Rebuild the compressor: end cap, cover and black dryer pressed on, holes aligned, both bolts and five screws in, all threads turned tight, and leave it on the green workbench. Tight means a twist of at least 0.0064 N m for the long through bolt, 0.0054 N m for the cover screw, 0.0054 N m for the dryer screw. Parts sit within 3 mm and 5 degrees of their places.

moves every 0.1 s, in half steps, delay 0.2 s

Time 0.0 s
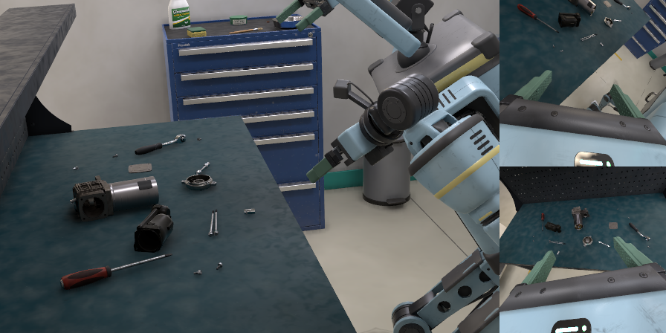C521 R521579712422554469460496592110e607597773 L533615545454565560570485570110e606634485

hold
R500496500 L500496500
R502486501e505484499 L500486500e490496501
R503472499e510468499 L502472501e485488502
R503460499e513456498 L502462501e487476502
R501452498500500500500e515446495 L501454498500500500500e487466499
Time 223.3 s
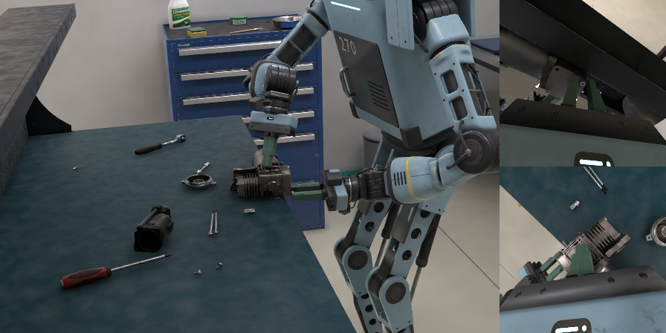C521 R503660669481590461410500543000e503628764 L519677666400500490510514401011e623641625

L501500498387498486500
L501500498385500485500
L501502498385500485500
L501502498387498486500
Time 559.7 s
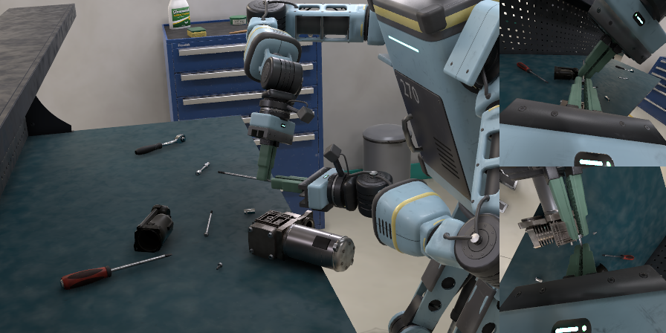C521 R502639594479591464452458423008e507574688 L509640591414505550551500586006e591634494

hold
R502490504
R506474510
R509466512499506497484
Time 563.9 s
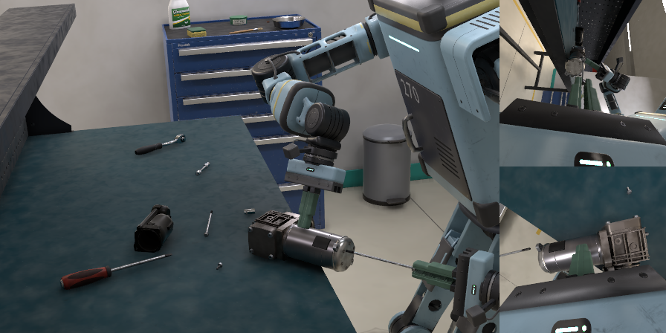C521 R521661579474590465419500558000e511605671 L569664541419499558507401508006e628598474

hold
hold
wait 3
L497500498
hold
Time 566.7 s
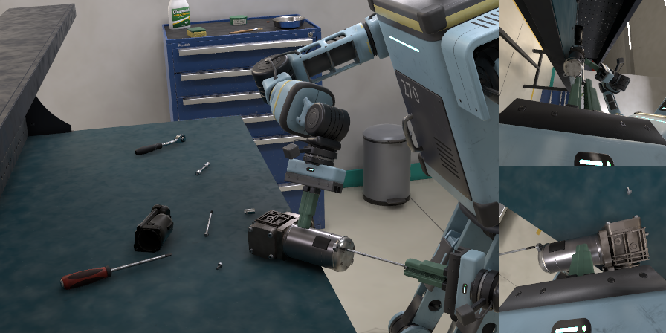C521 R521661579475590465419500558000e511605671 L568664542420499559508401508006e628598473

hold
L497500501
L493500503499502497500
L491500504
L491500504
L491500504
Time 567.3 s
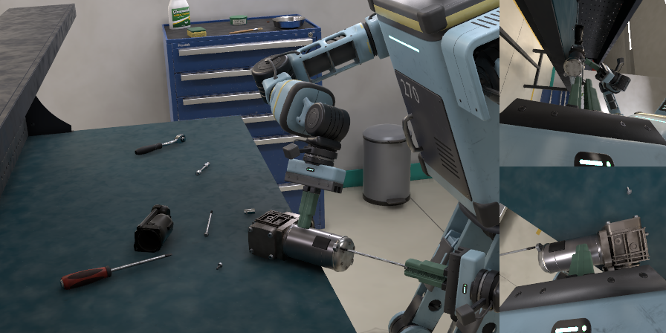C521 R521661579475590465419500558000e511605671 L567664542420500560507401508006e628598473

L491500504
L492502505
L492502505
L493500503
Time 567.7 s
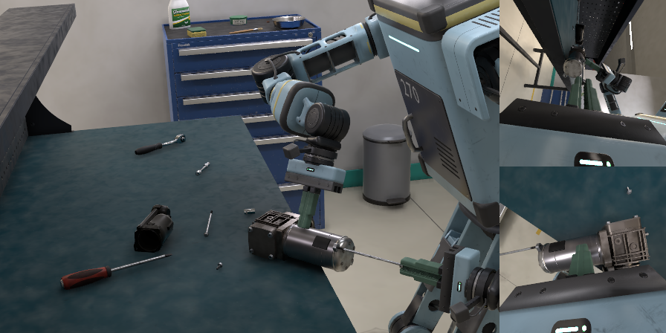C521 R521661579475590465419500558000e511605671 L566664543420500560507401508006e628599473

hold
hold
hold
L484500507
L471500518
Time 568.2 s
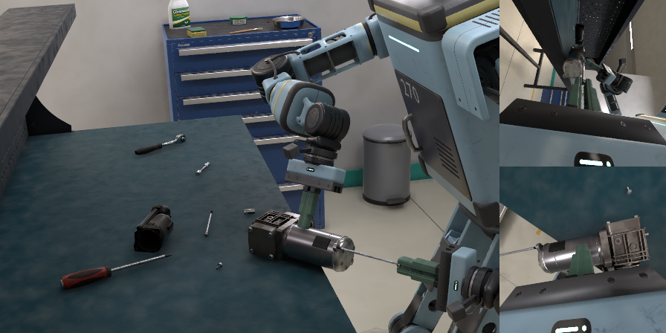C521 R521661579475590465419500558000e511605671 L565664544420500560506401508006e628600474

L466500522
L467500520
L467500520
L467500520
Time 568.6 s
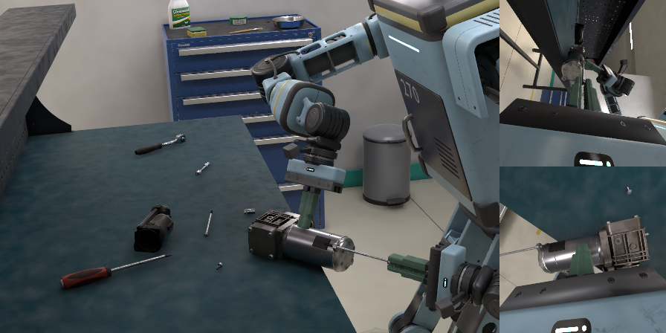C521 R521661579475590465419500558000e511605671 L559664548420500560507401508006e627604475

L467500520
L467498520
L469500521502500501500
L467500520
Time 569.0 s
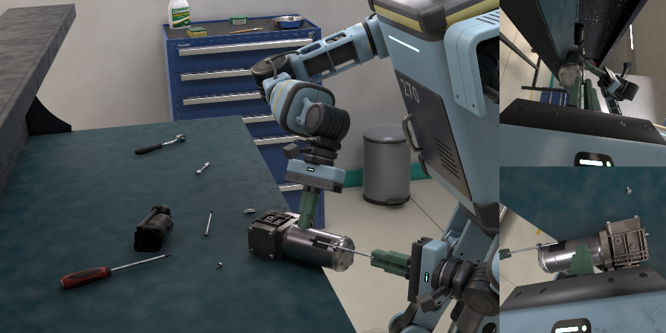C521 R521661579475590465419500558000e511605671 L553664552420500560507401508006e627608476

L467500520
L470500519
L482500510
hold
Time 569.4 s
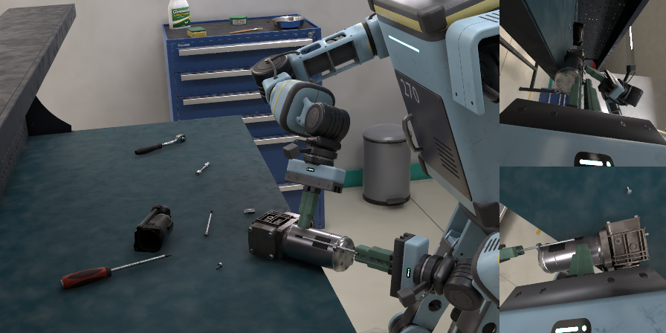C521 R521661579475590465419500558000e511605671 L545664558420499560507401508006e625615479

L498500499
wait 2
L497500501
L493500503
L490502506
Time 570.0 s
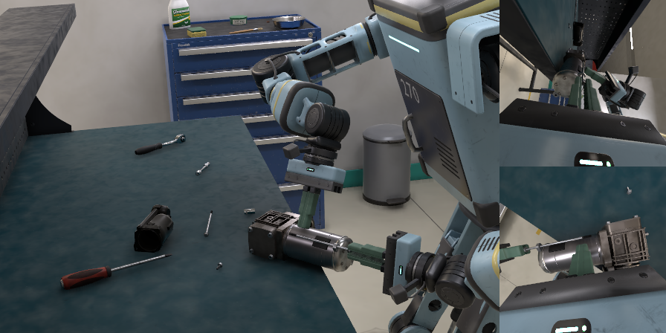C521 R521661579475590465419500558000e511605671 L544664559420499560507401508006e625615479

L488502504
L490502506
L491502504
L491500504
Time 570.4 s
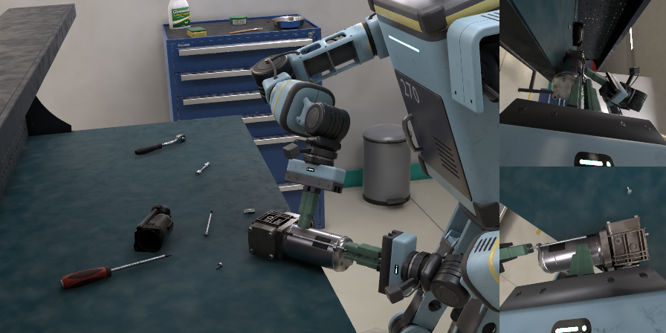C521 R521661579475590465419500558000e511605671 L542664560420499560507401508006e624617480

L491500504
L498500499
hold
hold
hold
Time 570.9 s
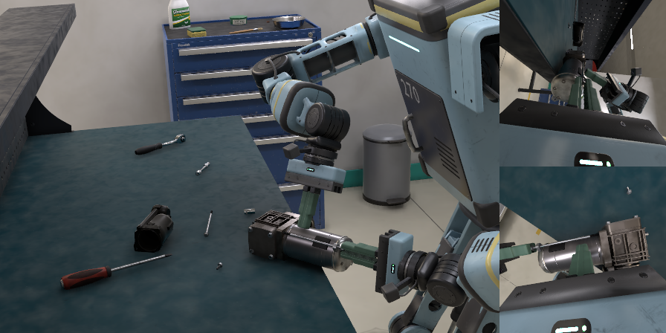C521 R521661579474590465419500558000e511605671 L541664561420499560507401508006e624618481

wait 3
L498500499483498513500
L496500500456498530500
L495500501440500541500
L493500503438500545500
L493500503438498545500
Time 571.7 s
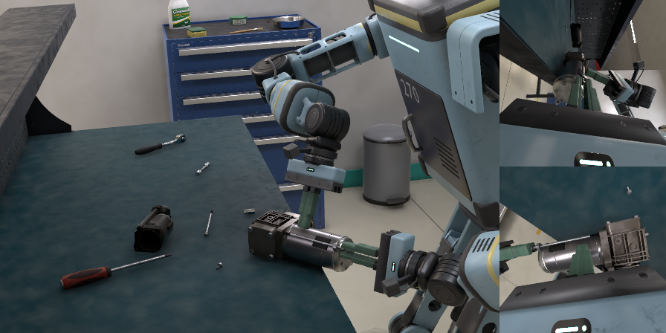C521 R521661579474590465419500558000e511605671 L541664561420499560518404523006e625619481

L495500501440498541500
L495500501463500527500
hold
L495500501499500502500
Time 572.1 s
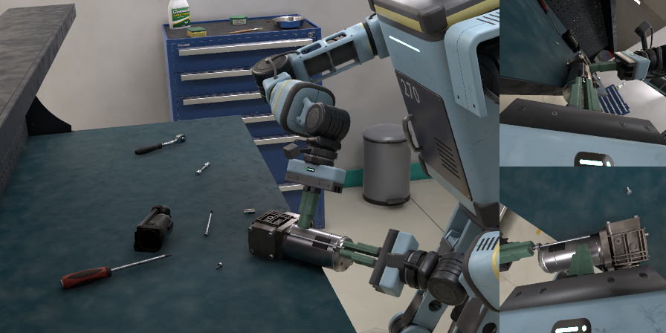C521 R521661579474590465419499558000e511605671 L541664561420500560546435561006e629620483

hold
L498500499
L499500497
L499500497495500504500
L499500497463500527500
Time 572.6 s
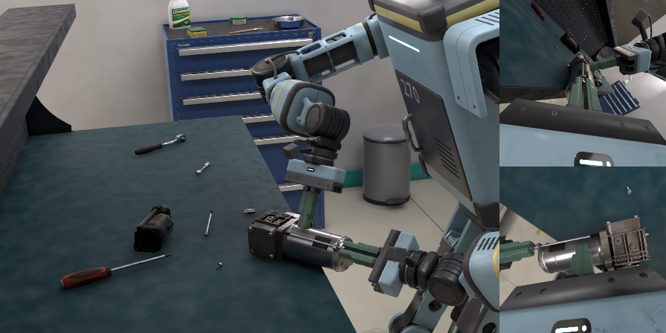C521 R521661579475590465419500558000e511605671 L541664561420499560549441564006e629620483

L499500497436500545500
L500500496452500534500
hold
L500500496498500503500
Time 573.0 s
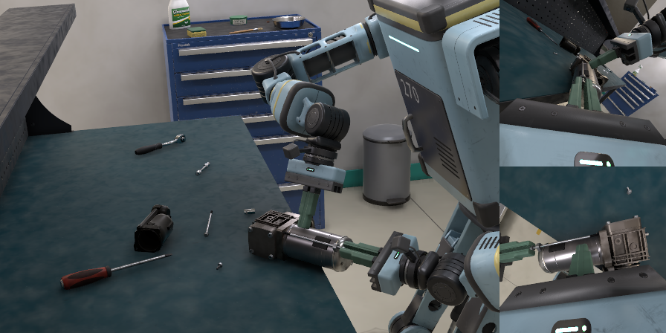C521 R521661579475590465419500558000e511605671 L541664561420499560557469576006e631621484

hold
hold
L499496495531498479510
L497494493563496461507
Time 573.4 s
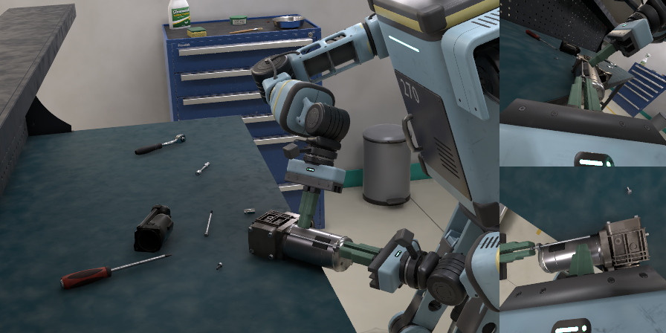C521 R521661579475590465419500558000e511605671 L541664561420499560559478578006e631621484

L497496493573498453500
L496502495572500450500
L497504498572500450500
L497504498567500454500
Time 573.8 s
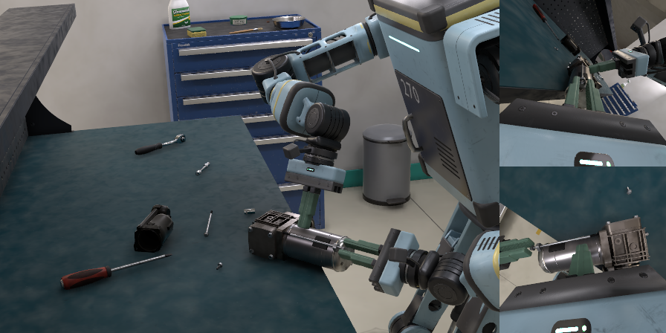C521 R521661579475590465419500558000e511605671 L540663560419498558541426554013e628619482

L498504499544500470500
L498502499511500493486
L500498500465500523500
L500498500425500551500
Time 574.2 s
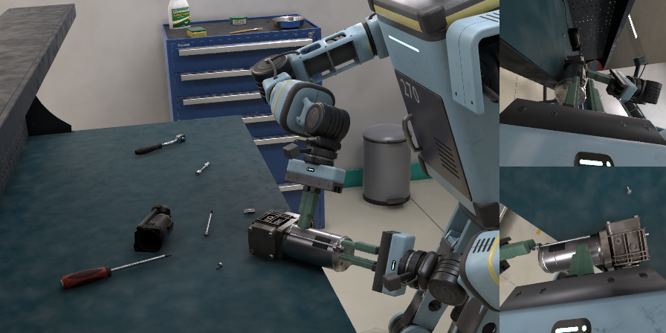C521 R521661579475590465419500558000e511605671 L540663560418498558521406528013e625619481

L502498501410498561500e527512514
L502498501414498558500
L500500500445500537500
L500502500485500510506
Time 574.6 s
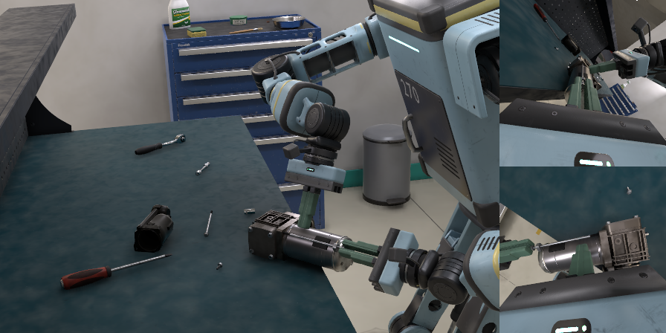C521 R521661579475590465419500558000e511605671 L540663560419498558552454572007e630621483

L499502497535500477500
L498502496574502451500
L494504494590502439500
L495506497587502440500
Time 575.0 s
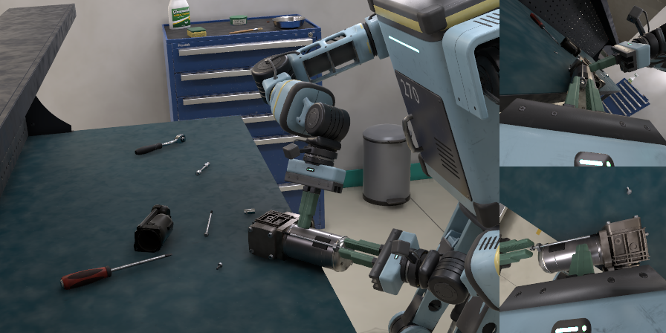C521 R521661579474590465419500558000e511605671 L540663560419498558545435561013e628620482

L498504499556500461500
L498500499515500490487
L500498500465500523500
L500498500426498549500
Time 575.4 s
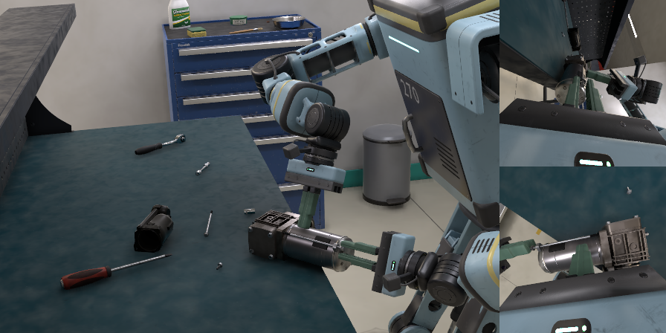C521 R521661579475590465419500558000e511605671 L540663560419498558522406527008e625619481

L502498501410498561500e530512516
L501498503414498558500
L500500500445498537500
L498502499485500510510
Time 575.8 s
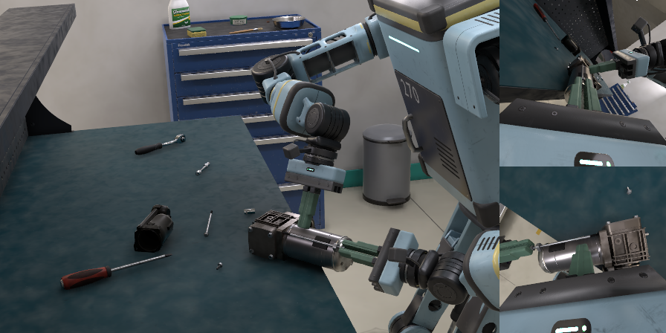C521 R521661579475590465419500558000e511605671 L540663560419498558550446568006e629620483

L498502496535502477507
L498504496574502451500
L497504498590502439500
L497504498587502440500
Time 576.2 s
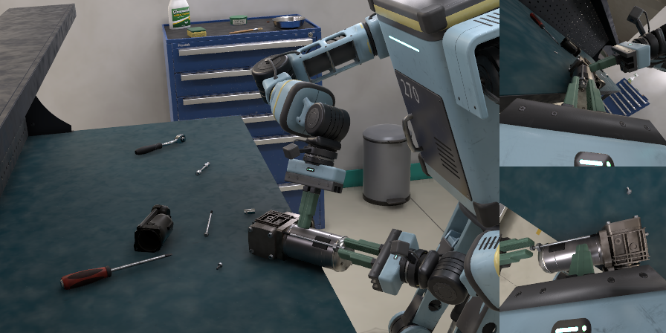C521 R521661579475590465419500558000e511605671 L540663560419498558545434560013e628620482

L498502496555500463500
L498502499515500490486
L500500500466500522500
L499498502426498549500
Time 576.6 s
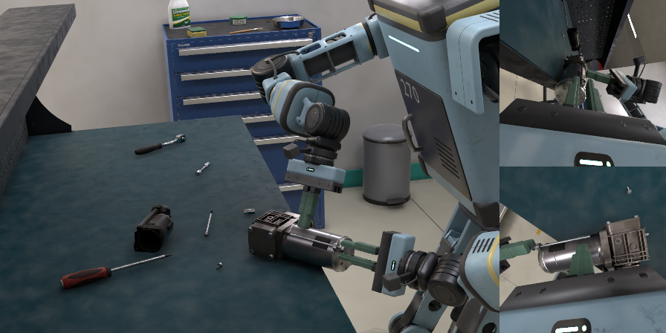C521 R521661579475590465419500558000e511605671 L540663560419498558522406527007e625619481

L501498503409498562500
L501498503413498560500
L500500500445498537500e521510512
L498502499485500510510
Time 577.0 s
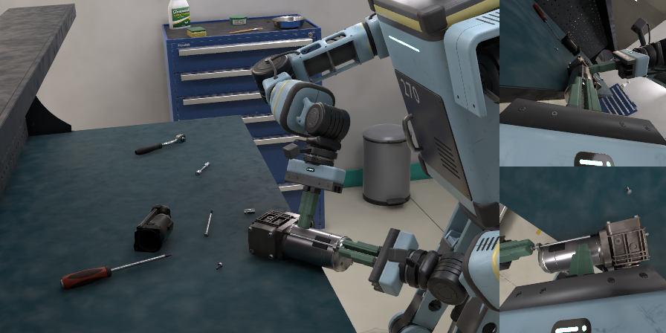C521 R521661579474590465419500558000e511605671 L540663560419498558550446568006e628620482

L497502498533500476507
L498502496575502449500
L498504496591502438500
L496506495586502442500
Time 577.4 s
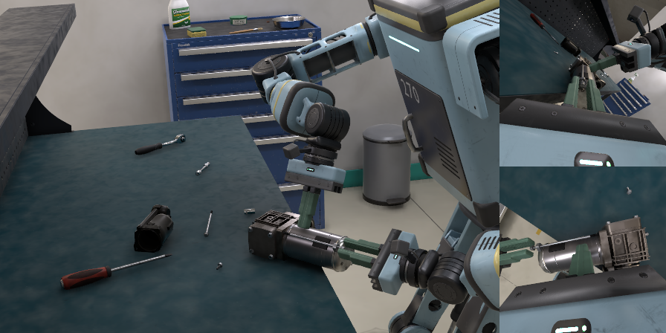C521 R521661579475590465419500558000e511605671 L540663561419498558548443566013e630621483

L497502498555500463500
L498500499515500490486
L500500500466500522500
L500498500426498549500
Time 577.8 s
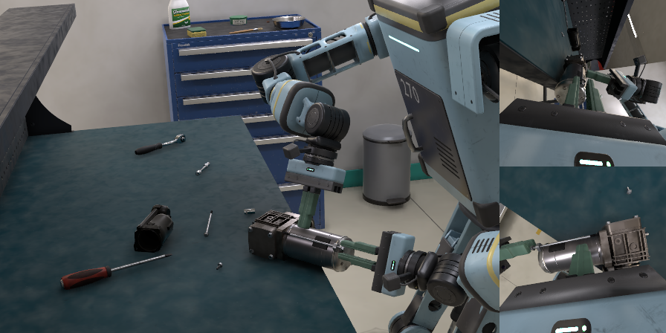C521 R521661579475590465419500558000e511605671 L540663560419498558521406527008e625619481

L502498501410498561500
L502498501414498558500e528512515
L500500500445500537500
hold
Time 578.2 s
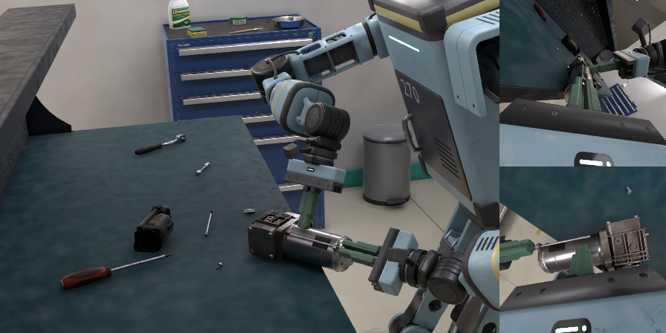C521 R521661579475590465419500558000e511605671 L540663561419498558552453571006e630621483

hold
hold
L498502496539500474510
L499504495577500448507
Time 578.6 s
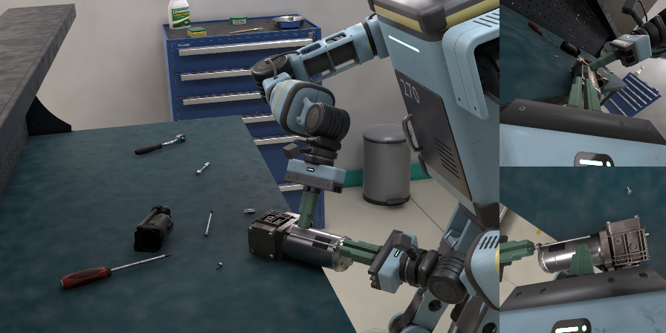C521 R521661579475590465419500558000e511605671 L540663561419498559555463575006e630621484

L498504496591502438500
L497504498584502441500
L497502498553500462500
L498500499515500490486
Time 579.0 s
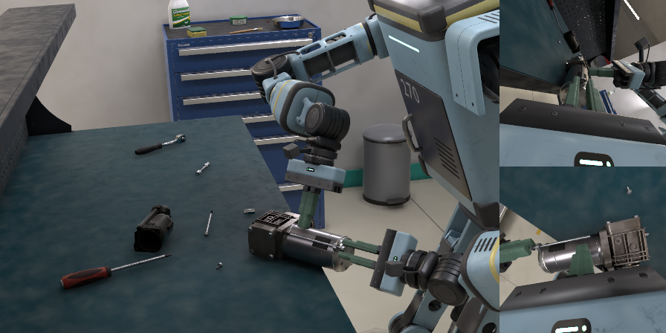C521 R521661579475590465419500558000e511605671 L540663560419499558526410534013e625619481

L500498500467500524500
L500498500425500551500
L502498501410498561500
L502498501414498558500e530512516
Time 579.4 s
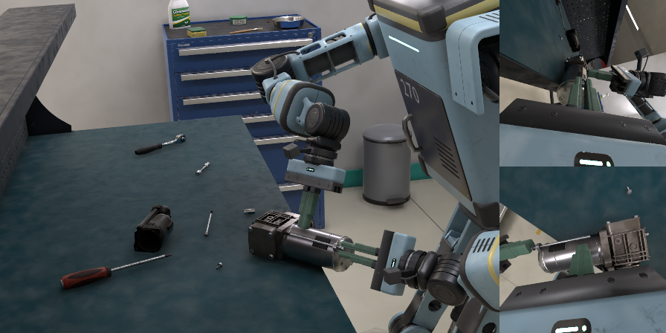C521 R521661579475590465419500558000e511605671 L540663560419498558538423551007e627619482

L500500500445500537500
L500500500485500510510
L499502497535500477507
L498504496574500451500
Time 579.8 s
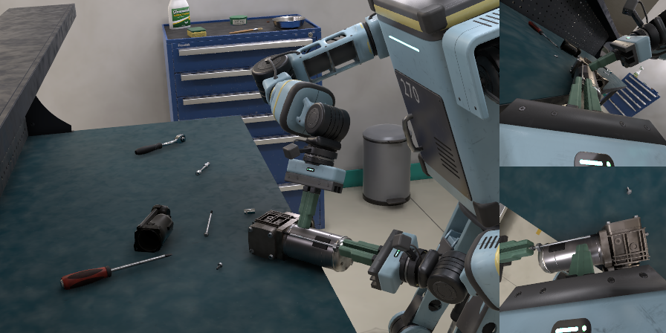C521 R521661579475590465419500558000e511605671 L540662561419498558554462575013e631621484

L496504495590502439500
L496504495587502440500
L498504496556500461500
L498502499515500490486
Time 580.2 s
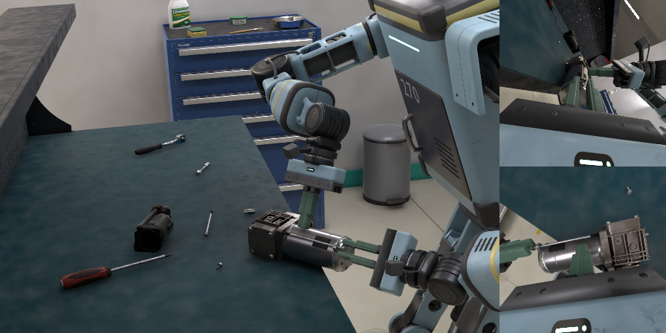C521 R521661579475590465419500558000e511605671 L540663560419498558531414541013e627619482

L499500502465500523500
L499498502426500549500
L501498503410498561500
L501498503413498560500
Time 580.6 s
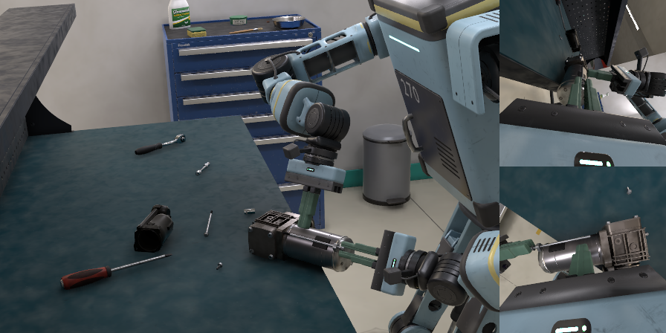C521 R521661579474590465419500558000e511605671 L540663560419498558538422550007e627619482

L499500502445500537500
L498502499485500510510
L497502498533500476507
L497502498574502451500
